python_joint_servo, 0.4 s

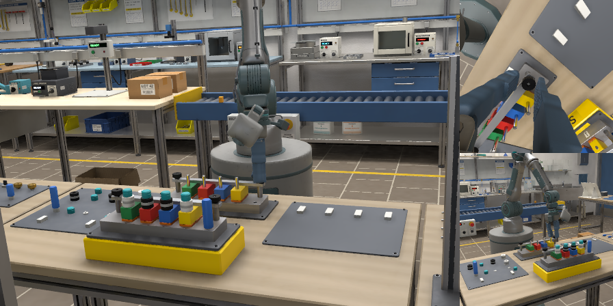R joints -8 13 130 0 29 87, 451 62 83, 15 2 -99, 97 20 15, 32. Torso joints 115. Base. Camera 1765 273 496, -95 -20 -25, -19 98 -6
arm.servo_j([-0.147, 0.224, 2.268, 0.001, 0.499, 1.513])
arm.gripper.move(0.032)
torso.move(0.115)
base.move(0.000, 0.000, 0.000)

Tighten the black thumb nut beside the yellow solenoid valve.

arm.servo_j([-0.096, 0.244, 2.239, 0.227, 0.587, 0.432])
